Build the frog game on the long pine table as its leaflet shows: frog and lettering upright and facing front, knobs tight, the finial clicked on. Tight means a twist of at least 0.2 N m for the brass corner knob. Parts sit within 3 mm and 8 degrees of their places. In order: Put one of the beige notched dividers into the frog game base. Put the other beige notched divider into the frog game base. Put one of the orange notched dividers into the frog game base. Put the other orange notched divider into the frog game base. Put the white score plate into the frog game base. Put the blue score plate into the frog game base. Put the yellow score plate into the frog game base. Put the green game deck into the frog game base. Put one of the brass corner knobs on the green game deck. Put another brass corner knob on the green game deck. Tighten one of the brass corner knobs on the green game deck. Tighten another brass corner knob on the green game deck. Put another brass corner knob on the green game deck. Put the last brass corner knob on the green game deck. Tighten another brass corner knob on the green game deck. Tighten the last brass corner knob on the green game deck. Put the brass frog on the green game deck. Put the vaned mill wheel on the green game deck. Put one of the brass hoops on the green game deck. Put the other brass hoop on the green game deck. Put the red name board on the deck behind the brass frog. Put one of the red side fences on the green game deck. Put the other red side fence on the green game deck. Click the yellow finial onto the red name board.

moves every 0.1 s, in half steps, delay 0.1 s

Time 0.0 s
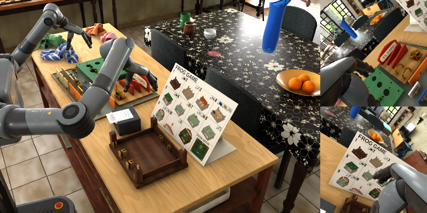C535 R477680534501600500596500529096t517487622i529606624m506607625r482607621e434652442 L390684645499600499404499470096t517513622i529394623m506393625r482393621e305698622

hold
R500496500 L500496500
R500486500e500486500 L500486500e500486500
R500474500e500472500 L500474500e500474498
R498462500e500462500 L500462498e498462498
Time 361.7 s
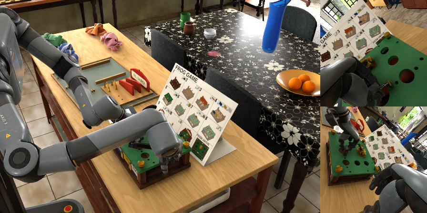C535 R504687430501600500529500596034t516522623i526571624m506571624r487540567e412649395 L473715491497600504414500448009t517467623i525442625m506442625r487458556e399664550

L500508500e508490503
L500506500e508492503
hold
hold
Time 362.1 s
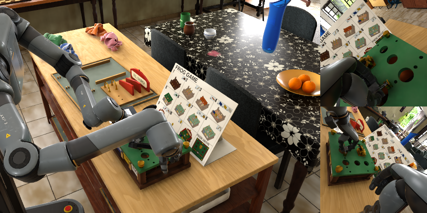C535 R504687430501600500529500596034t516522623i526571624m506571624r487540567e412649395 L473716491497600504414500448009t517467623i525442625m506442625r487458556e401662551

hold
hold
hold
L498500502
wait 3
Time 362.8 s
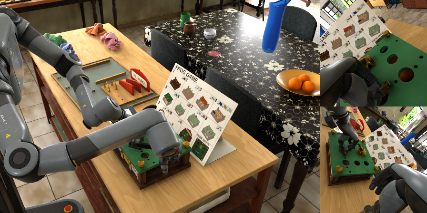C535 R504687430501600500529500596034t516522623i526571624m506571624r487540567e412649395 L473716491497600504414499448009t517467623i525442625m506442625r487458556e401662551

L500504500502500502500
L500510500e506492500
Le506492506
hold
hold
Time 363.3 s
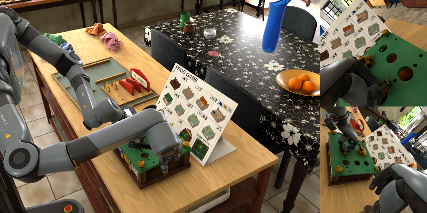C535 R504687430501600500529500596034t516522623i526571624m506571624r487540567e412649395 L473717491496600505414499448009t517467623i525442624m506442624r487458556e402661551

hold
Lt501496499i500502499m500502499
L500502502t500499500i500501500m500501500
Lt500501500i500499500m500499500
Lt500502500i500498500m500498500
Lt500502500i500498500m500497500
Lt500503500i500497500m500496500
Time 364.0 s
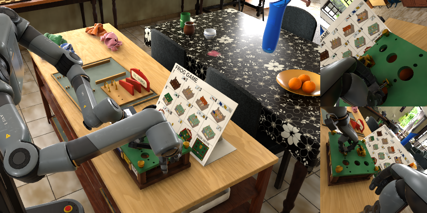C535 R504687430501600500529500596034t516522623i526571624m506571624r487540567e412649395 L473718491496600505414499448012t517469623i525441625m506441624r487458556e402661551

Lt500509500i501490500m500490500r500501504
Lt500512500i501490500m500490500r500501505
Lt500507500i501492500m500492500r500500506
Lt500504500i500495500r500501506
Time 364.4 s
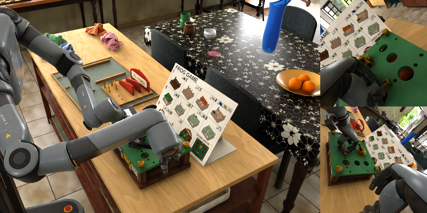C535 R504687430501600500529500596034t516522623i526571624m506571624r487540567e412649395 L473718491496600505414499448026t517475623i525433624m506432624r487459559e402661551

Li500495500r500501505
L500500500i500495501
Lt500499500i500495501r500500502
L500498500e504492504
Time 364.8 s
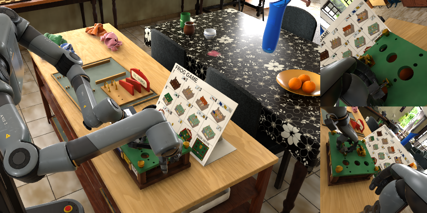C535 R504687430501600500529500596034t516522623i526571624m506571624r487540567e412649395 L473718491496600505414499448033t517479623i526431624m506429624r487460566e402661551

L502498500i500495501e508486505
R500500500 L502498502e508488505
L500490502i500501500e509490507
L500476500
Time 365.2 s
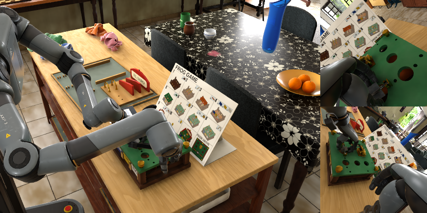C535 R504687430501600500529500596034t516522623i526571624m506571624r487540567e412649395 L473717491496600505414499448034t517478623i526426625m506428624r487460567e404659553

L500462500
L498450502i500501500
L496456524i500501500
L492470563500500498500
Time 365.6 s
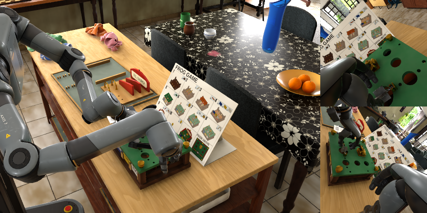C535 R504687430501600500529500596034t516522623i526571624m506571624r487540567e412649395 L473708492496600505414499448033t517478623i526428625m506428624r487460567e405657556

L488486593e484504589
L487494607502500498500e477502596
L487500607502500498500e468504592
L487500605500498498500e462502589
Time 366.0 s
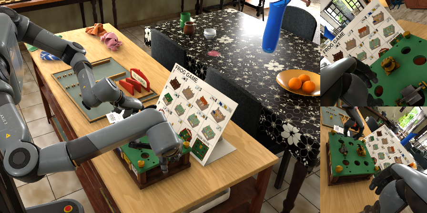C535 R504687430501600500529500596034t516522623i526571624m506571624r487540567e412649395 L471705513498600505414501448033t517478623i526428625m506428624r487460567e400658577

L487500603500498498500e458496585
L485500605502500498500e451496580
L483500605502500498500e443500572
L481500608502498498500e441496568
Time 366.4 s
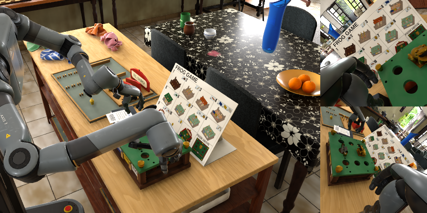C535 R504687430501600500529500596034t516522623i526571624m506571624r487540567e412649395 L468705536500600505415503448033t517478623i526428625m506428624r487460567e389658595

L479500606502498498500e439486568
L477500602500498498500e436478567
L475500602500498496500e432472563
L473500602e430468557
